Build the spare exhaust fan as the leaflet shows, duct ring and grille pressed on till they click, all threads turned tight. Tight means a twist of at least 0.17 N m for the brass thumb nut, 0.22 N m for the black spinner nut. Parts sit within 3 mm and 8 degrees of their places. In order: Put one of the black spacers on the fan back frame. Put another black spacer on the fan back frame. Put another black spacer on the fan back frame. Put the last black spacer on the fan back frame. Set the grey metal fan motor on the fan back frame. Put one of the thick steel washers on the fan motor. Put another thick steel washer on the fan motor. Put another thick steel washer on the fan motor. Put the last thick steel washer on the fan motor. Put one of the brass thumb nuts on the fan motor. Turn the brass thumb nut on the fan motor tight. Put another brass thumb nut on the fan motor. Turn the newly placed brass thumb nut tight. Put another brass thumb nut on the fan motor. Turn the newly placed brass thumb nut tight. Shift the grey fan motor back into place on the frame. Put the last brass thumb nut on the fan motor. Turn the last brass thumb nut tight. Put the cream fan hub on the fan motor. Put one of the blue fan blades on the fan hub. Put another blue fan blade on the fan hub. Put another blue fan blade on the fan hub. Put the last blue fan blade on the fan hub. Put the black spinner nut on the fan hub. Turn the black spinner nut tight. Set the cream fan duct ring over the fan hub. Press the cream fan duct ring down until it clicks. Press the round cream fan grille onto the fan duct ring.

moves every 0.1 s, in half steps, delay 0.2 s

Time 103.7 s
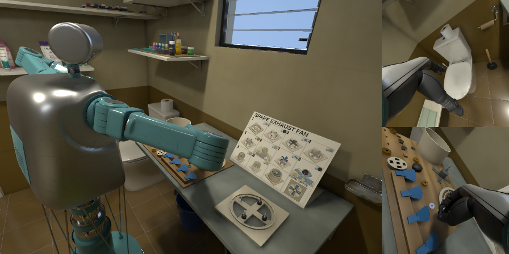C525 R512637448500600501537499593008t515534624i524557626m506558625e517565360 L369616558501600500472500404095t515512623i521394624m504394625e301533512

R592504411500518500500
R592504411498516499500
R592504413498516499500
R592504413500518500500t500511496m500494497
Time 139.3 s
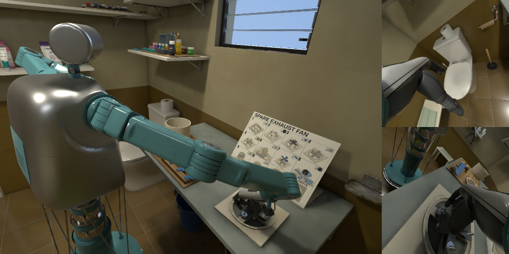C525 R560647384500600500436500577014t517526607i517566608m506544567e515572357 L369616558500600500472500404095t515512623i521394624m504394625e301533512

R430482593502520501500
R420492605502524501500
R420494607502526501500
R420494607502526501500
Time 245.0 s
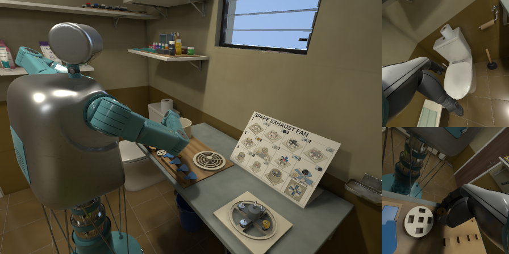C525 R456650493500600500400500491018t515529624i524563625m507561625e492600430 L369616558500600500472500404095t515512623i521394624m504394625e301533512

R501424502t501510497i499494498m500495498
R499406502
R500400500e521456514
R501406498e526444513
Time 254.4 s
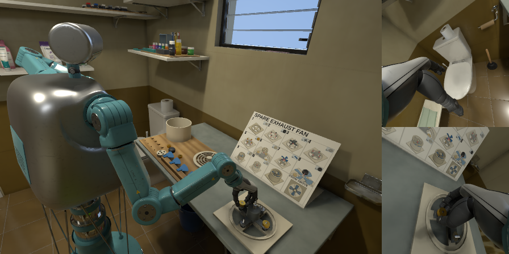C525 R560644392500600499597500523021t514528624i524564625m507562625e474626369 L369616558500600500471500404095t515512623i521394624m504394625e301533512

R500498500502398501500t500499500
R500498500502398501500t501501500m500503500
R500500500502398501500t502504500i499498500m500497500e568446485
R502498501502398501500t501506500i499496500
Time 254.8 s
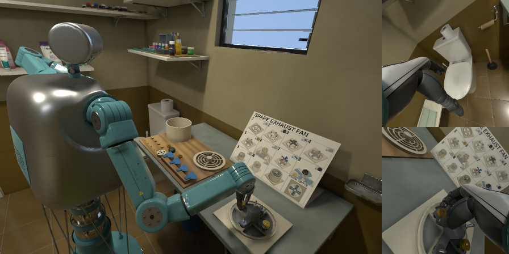C525 R560644393500600499557501582026t514525624i524566625m507566625e481617356 L369616558500600500472500404095t515512623i521394624m504394625e301533512

R502498501502412501500t501502500i500499500m500499500
R502498501500480500500t500506499i500498500m500499499
R500500500500556500500t501510497i499497499m499497498
R498500499500594500500t501513496i499496498m499496498e427558495
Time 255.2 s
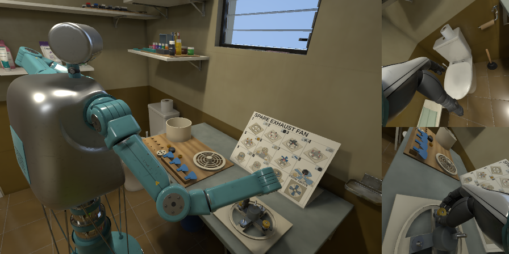C525 R560643393500600500497500600021t515528625i524564625m507564625e496605355 L369616558500600500472500404095t515512623i521394624m504394625e301533512

R498500499500602500500
R499500502500604500500t503512497i500494499m500495499
R499498502501604498500t503511497e441550534
R499498502501604498500m500496499
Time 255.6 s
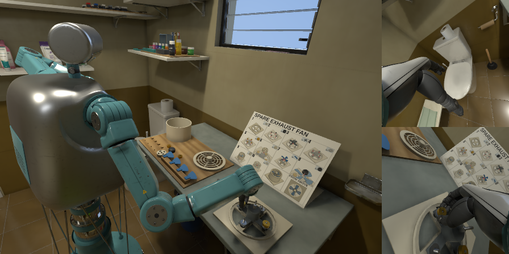C525 R560644392499600499557501582017t514531623i523563624m506562624e485614354 L369616558500600500472500404095t515512623i521394624m504394625e301533512

R499500502501604498500t502509498i499496499m500497499
R501498502501604498500t501503499i499499499m500499499
R501498502501592498500t500499500i500501500m500501500
R501498502500524500500i500502500m500502500
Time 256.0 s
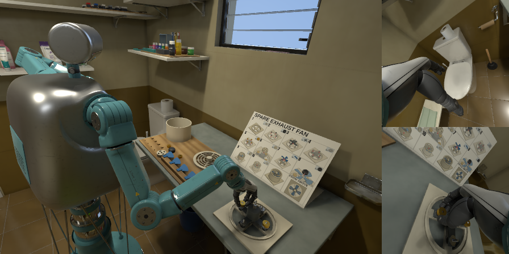C525 R560644392500600500597500523017t513530624i524563625m506562624e475623363 L369616558500600500472500404095t515512623i521394624m504394625e301533512

R499500502498448499500t501499500i500503500m500502500
R501500498498408499500i500502500e511474428
R501500498501398498500m500501500
R502498501502398499500
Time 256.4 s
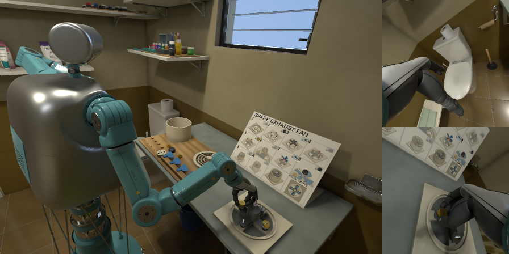C525 R560644393500600499597501522022t513528624i524565625m506564624e474625367 L369616558500600500472500404095t515512623i521394624m504394625e301533512

R502498501502398501500e549452455
R501498498502398501500
R500498500502398501500t501500500i500499500m500499501
R500500500500398500500t502502500i500501500m500501500
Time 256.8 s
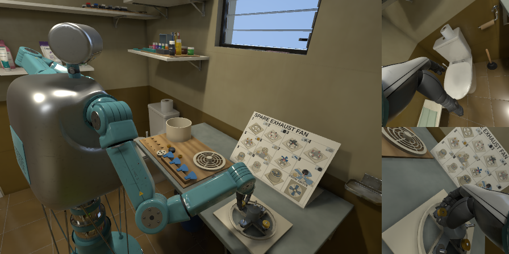C525 R560644393500600499557501582023t514527624i524565625m506564624e481616354 L369616558500600500472500404095t515512623i521394624m504394625e301533512

R502498501500412500500t502506499i500498500m500499500
R502498499502480501500t501511497i499496499m500497498
R500500500500556500500t500513497i499495499m500495499e456534494
R498500501500594500500i499496499m500496499
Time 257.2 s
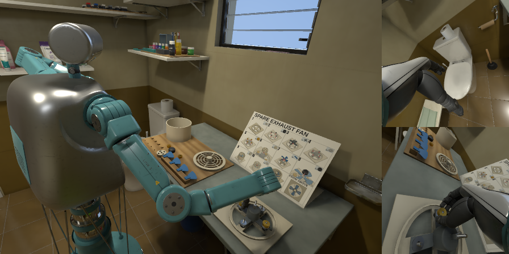C525 R560644393500600500496500600021t516528624i524564625m506564625e496604353 L369616558500600500472500404095t515512623i521394624m504394625e301533512

R499500502501604498500t502512497
R499500502501604498500t503512497i500496499m500496498e431556517
R500500500501604498500
R502500501500606500500t504512497
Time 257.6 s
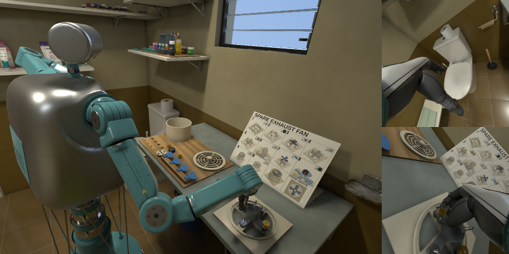C525 R560644392500600499557501582018t514530624i523563625m506563624e485612352 L369616558500600500472500404095t515512623i521394624m504394625e301533512

R502498501501606498500t503509498i499497499m500497499e468544566
R501498502501604498500t500503499i500499500m500499500
R502498501501598498500t499500500i500501500m500501500
R502498501501564498500t500499500i500502500m500502500
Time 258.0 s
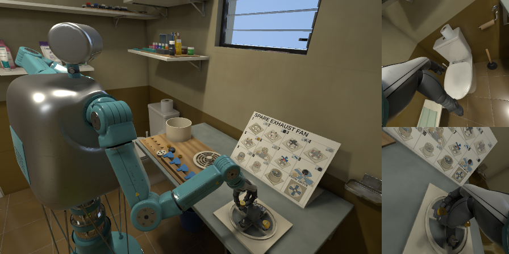C525 R560644392499600500597501523018t515530624i523563625m506563624e475622361 L369616558500600500472500404095t515512623i521394624m504394625e301533512

R500498500499528498500
hold
hold
hold
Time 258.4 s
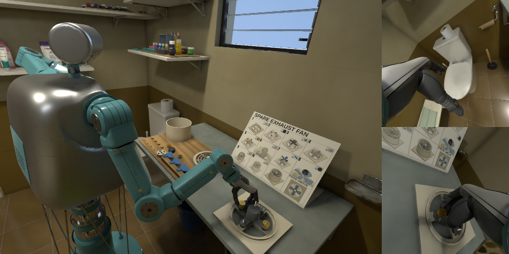C525 R560644393500600500599500485022t514528624i524564625m506565624e474626372 L369616558500600500472500404095t515512623i521394624m504394625e301533512

R500500500500458500500
R501500498500418500500
R501500498500400500500
R500500500502398501500
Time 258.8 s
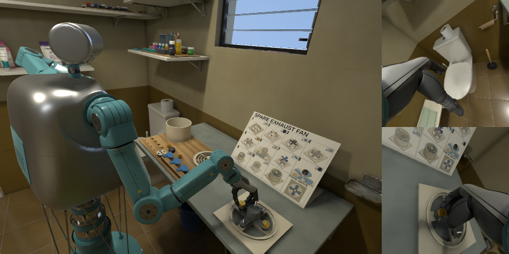C525 R560644393500600499600500504022t514528624i524565625m506565624e474626370 L369617558500600500472500404095t515512623i521394624m504394625e301533512

R500498500502396501500e534454441
R501498498502398499500
R500498500502398499500
R500500500502398501500t501500500i500500501m500499501e569446489
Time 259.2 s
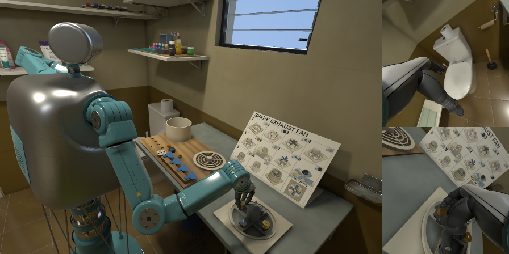C525 R560644393500600499571501570022t514528624i524565625m506565624e479618355 L369616558500600500472500404095t515512623i521394624m504394625e301533512

R502498501502396501500t501502500i500502501m500501501
R502498501502410501500t501506499i500499500m500499500
R502498499500480500500t501512498i500496499m500497499
R500498500500556500500t501514496i499494498m500495498
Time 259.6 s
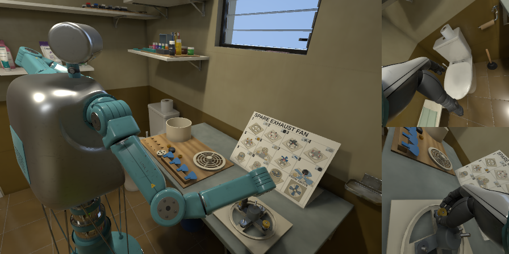C525 R560644393500600500505500600023t515528624i524566626m506565625e492607352 L369616558500600500472500404095t515512623i521394624m504394625e301533512

R498500501500596500500e427556487
R499498502500604500500t501513497i499495499m500496499
R502498501501604498500t503512497
R502498501501604498500e442552530
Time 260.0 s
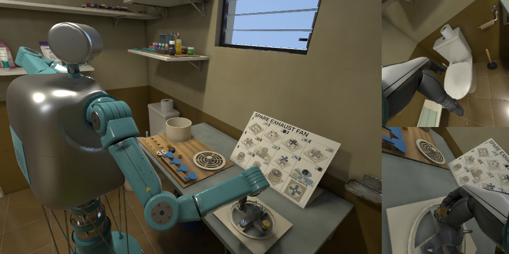C525 R559644392499600499541501591017t514531624i523563625m506563624e488609350 L369616558500600500472500404095t515512623i521394624m504394625e301533512

R502498501501606498500
R502498501501606498500t502509498i499497499
R502498501501606498500t501503500i500499500m500499500
R502498501501592496500t500499500i500501500m500501500
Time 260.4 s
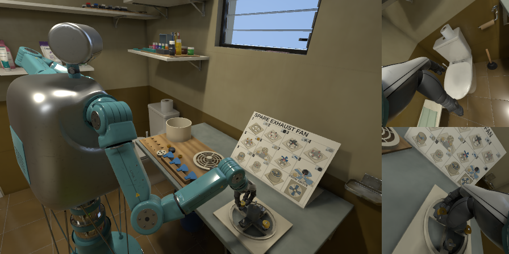C525 R560644392499600499592501540017t515531624i524563625m507563625e477619356 L369616558500600500472500404095t515512623i521394624m504394625e301533512

R500498500501522498500i500502500m500502500
R500500500501448498500t501499500i500503500m500502500
R501500498501408498500i500502500m500502500e508468432
R501498498501400498500
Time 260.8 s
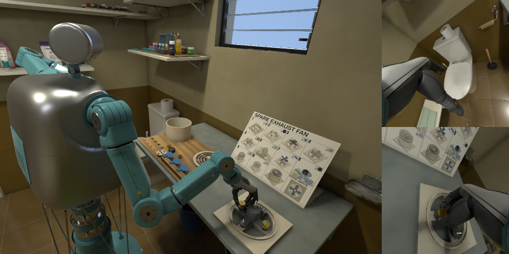C525 R560644393499600500600501506021t515529625i524564625m507565625e475624366 L369617558500600500472500404095t515512623i521394624m504394625e301533512

R501498498501398498500t499499499
R501498498502398501500e546452459
R502498499502400501500
R502498501502400501500t500503500i500498500m500498500
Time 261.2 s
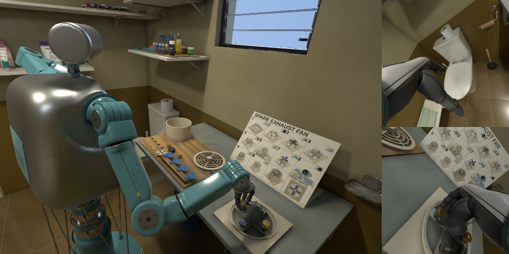C525 R559644393500600499571501571024t515528624i524566625m507566625e479616352 L369617558500600500472500404095t515512623i521394624m504394625e301533512

R500498500500398500500t501501500i500499500m500499500
R500498500502412499500t501506499i500498499m500498499
R502498501502480499500t501510498i500497499m500497499
R500500500500554500500t501512497i499495499m500495498e457532491
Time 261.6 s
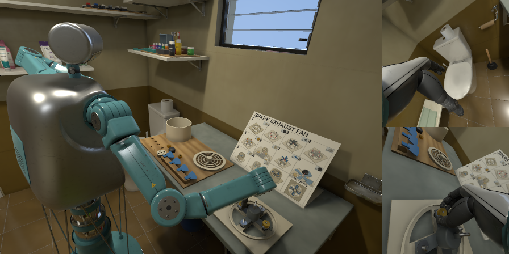C525 R560644392500600499506501600022t515528624i524565625m506565625e493605350 L369616558500600500472500404095t515512623i521394624m504394625e301533512

R498500501500594500500
R499500502500604500500t502511497i499495499
R499500502500604500500m499496499e433552509
R500500500501604498500t504511497
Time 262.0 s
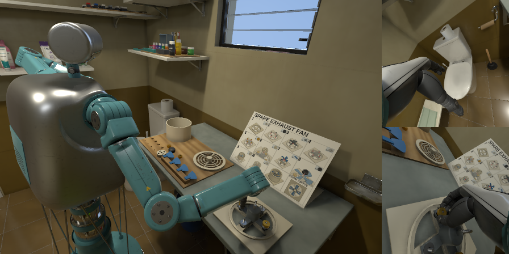C525 R560644392500600500541500591017t514531624i523563625m507562624e488608349 L369616558500600500472500404095t515512623i521394624m504394625e301533512

R500500500501604498500
R502500501501604498500t503508498i500496499m500498499
R502500501501604498500t500503500i500499500m500499500e483544578
R501498502501592498500t499499500i500501500m500501500
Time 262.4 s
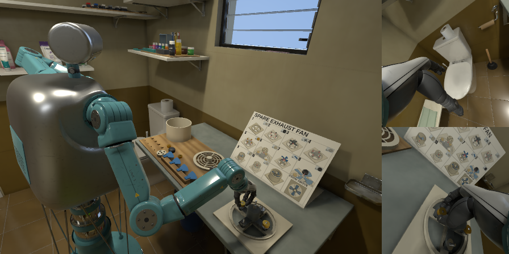C525 R560644392499600500592501540017t514531624i523563625m506562624e477618353 L369616558500600500472500404095t515512623i521394624m504394625e301533512

R501498502499524498500t500499500m500502500
R500500500498448499500t501499500i500502500m500502500
R501500496500408500500i500501500
R501498498502398501500
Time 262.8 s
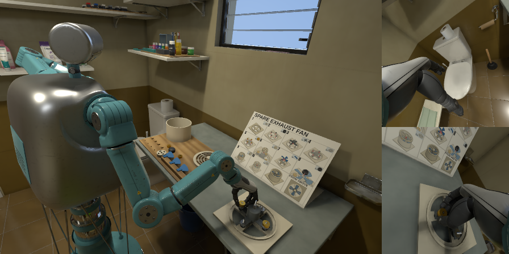C525 R560644393500600500600500506021t513528624i524564625m506563624e475624365 L369617558500600500472500404095t515512623i521394624m504394625e301533512

R500498500502398499500
R500498500502398499500e543450462
R502498501502398499500t500501499
R502498501500398500500t501503500i500499500m501500501
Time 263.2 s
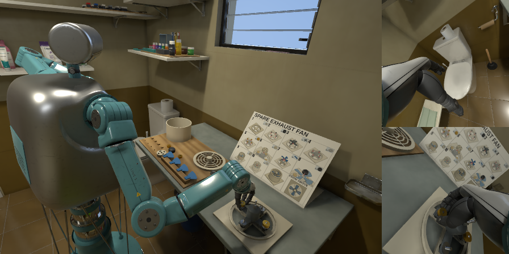C525 R559644393500600499571501570022t514528624i524565625m506564624e479615350 L369616558500600500472500404095t515512623i521394624m504394625e301533512

R502498501500400500500i500501500m501501501
R500498500502412501500t501508499i500498500m500499500
R500498500502480501500t501512497i499496499m500496499
R501500502500554500500t501513496i499495499m500496498e457534489
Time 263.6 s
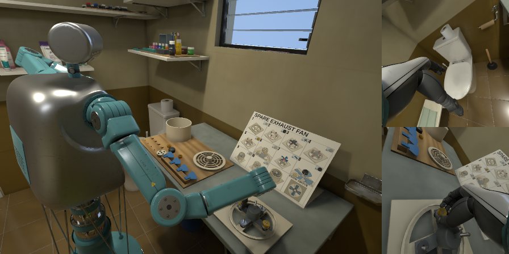C525 R560644392500600500506500600022t515528624i524565625m507565625e493604348 L369616558500600500472500404095t515512623i521394624m504394625e301533512

R499500502500594500500t501513497i499495499m500496499
R499500502500604500500
R499500502501606498500e432550505
R499500502501604498500
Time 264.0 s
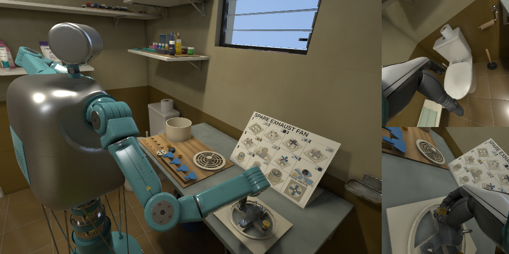C525 R560644392499600500541501591017t515531624i523563625m506563624e489607348 L369616558500600500472500404095t515512623i521394624m504394625e301533512

R501500502501604498500t502513496e456552542
R501500502501604498500t502509497i500496499m500497499
R502500501501606498500t501503500i500499500m500499500
R502500501501600498500t500499500i500501500m500501500
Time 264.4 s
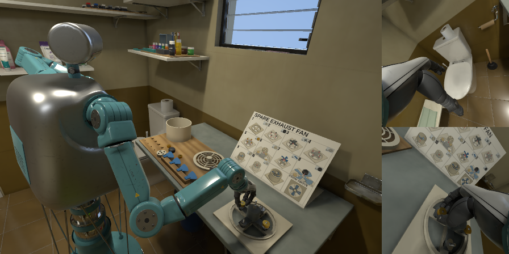C525 R559644392499600500591501540017t514531624i523563625m506562625e477616351 L369616558500600500472500404095t515512623i521394624m504394625e301533512

R502498501501564498500t500499500i500502500m500502500
R502498501499526498500t500499500i500503500m500502500
R500498500t501499500m500502500
Ri500501500m500502500
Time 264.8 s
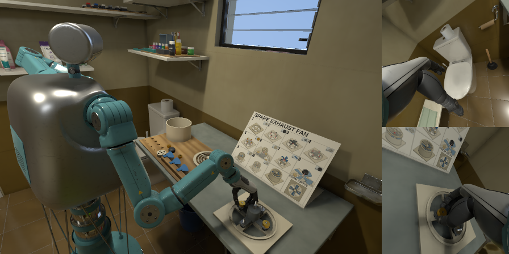C525 R560644392500600500599501486022t513528625i524564625m506564625e476623364 L369617558500600500472500404095t515512623i521394624m504394625e301533512

Rm500502500
R500500500500478500500
R500502500500440500500
R501500498500410500500m500499500
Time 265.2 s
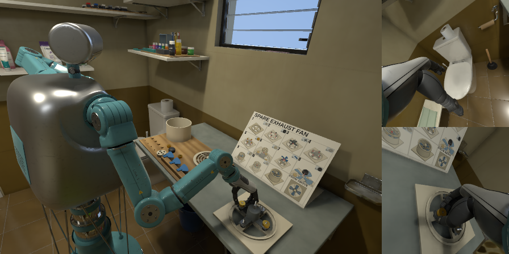C525 R560644393500600500599500487024t514527625i524566625m507566625e476624365 L369616558500600500472500404095t515512623i521394624m504394625e301533512

R501500498502400501500
R500498500502398501500t500499500m500500501e526452441
R500498500502398501500i500501500m500501500
R502498501502398501500m500501500
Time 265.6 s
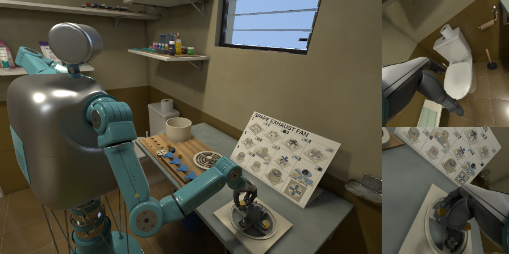C525 R560644392500600499588501548024t514527625i524566625m507566625e477617352 L369616558500600500472500404095t515512623i521394624m504394625e301533512

R502498501502398501500t501500500e562450494
R500498500502398501500t501505499i500496500m500496500
R500500500502398501500
R501498498501442498500t500502500
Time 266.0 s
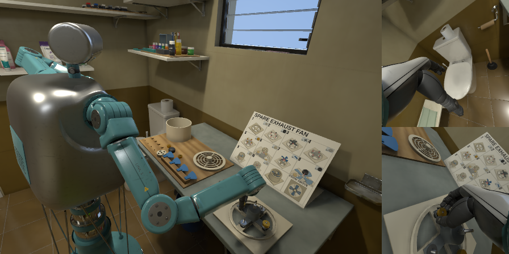C525 R560644393500600500532500595025t515526625i524567625m507567625e487607346 L369616558500600500472500404095t515512623i521394624m504394625e301533512

R502498501501520498500t500504499i500501500m500501500
R499500502500578500500t500509498i500499499m500499499
R498500499500600500500t500511497e428548483
R500500500500604500500t501511497i500498499m500497498
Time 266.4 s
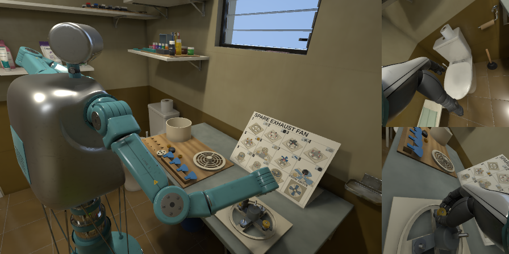C525 R560644393500600500515500599021t515528624i524564625m507564625e494601348 L370616558500600500472500404095t515512623i521394624m504394625e301533512

R502500501500604500500t502510497i499497499m499496498
R502498501501604498500t502510497m499495498e453550529
R502498501501604498500t502511497i499496499
R502498501501604498500t501505499i500498500m500498500
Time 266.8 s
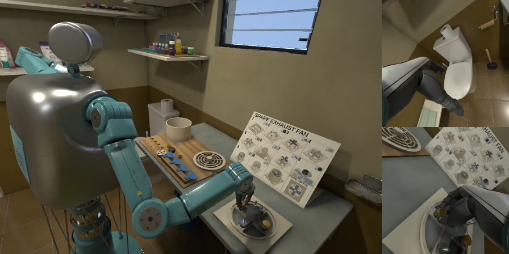C525 R559644392499600499577501563018t514531624i524563624m506564624e481611346 L369616558500600500472500404095t515512623i521394624m504394625e301533512

R502498501501604498500t499500500i501500500m501500500
R502498501499560498500t500499500i500501500m501502500
R502498501498482499500t500499500
R502500501500422500500
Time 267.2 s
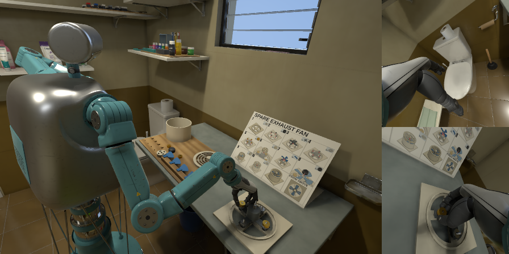C525 R559644393500600501600500498019t514530624i524563625m506564625e476621358 L369616558500600500472500404095t515512623i521394624m504394625e301533512

R501500498500400500500
R500500500501398498500e524452442
R502498501502398499500
R502498501502398501500i500499500e551452479
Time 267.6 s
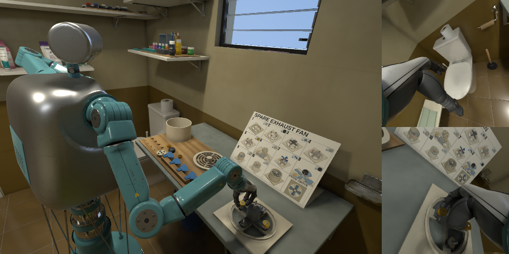C525 R559644392499600499588501548022t514528624i524564625m507565624e477615350 L369616558500600500472500404095t515512623i521394624m504394625e301533512

R502498501500398500500
R502500501502396501500t501500500i500498501m500497501
R502498501502396501500t501504499i500501500m499500500
R502496501502442501500t501509498i500499499m499498499
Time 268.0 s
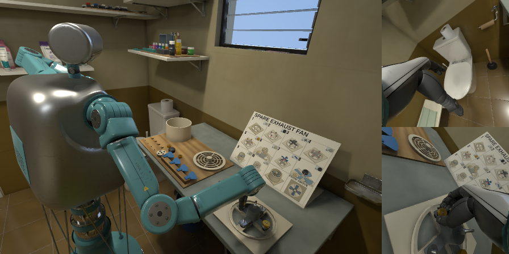C525 R559644393500600499533501595022t515528624i524564625m507565624e487605344 L369616558500600500472500404095t515512623i521394624m504394625e301533512

R500498500500522500500t501513497i499497499m500497499
R498500499500580500500t500513497m500497499e438540475
R498500499500600500500t501512497i499496499
R499500502500604500500t503512497i499494499m500496499
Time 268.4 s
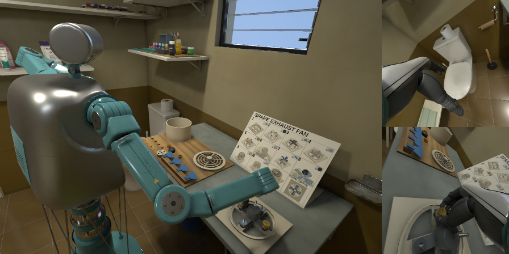C525 R560644392500600500515500599018t515530624i523564625m506563624e495600346 L370616558500600500471500404095t515512623i521394624m504394625e301533512

R501500502501604498500e442546507
R501498502501604498500
R502500501501604498500t504512497
R502500501501604498500t502506499i500497499m500498499e479552563
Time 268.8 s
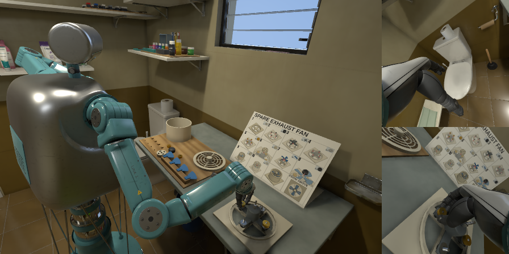C525 R559644392499600499577501564017t514531624i523563625m506562624e481609344 L369616558500600500472500404095t515512623i521394624m504394625e301533512

R502500501501604498500t499500500i500500499m500501500
R501498502t499499500i500501500
R500498500501482498500t500499499i500502500m500502500
R500500500500422500500t501499500i500502501m500502500
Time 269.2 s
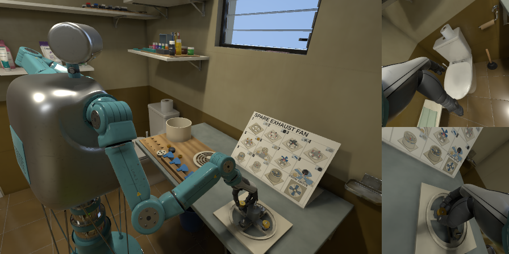C525 R560644393499600500600501498019t513529624i524564625m506563624e477619356 L369617558500600500472500404095t515512623i521394624m504394625e301533512

R501500498500402500500i500502500
R500500500500400500500
R502498501502398499500e538448460
R502498501502398501500
